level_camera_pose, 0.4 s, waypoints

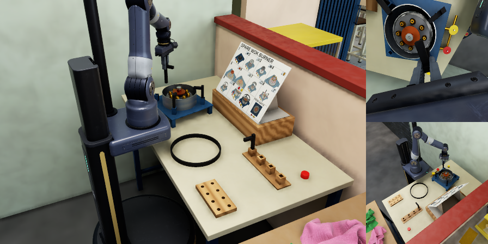R -110 677 1658, 1 100 -1, -49 0 -87, 14. Base. Camera 965, -1 53 85, 100 2 0
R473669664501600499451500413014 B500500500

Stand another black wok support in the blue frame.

R460679679501600500475500403000
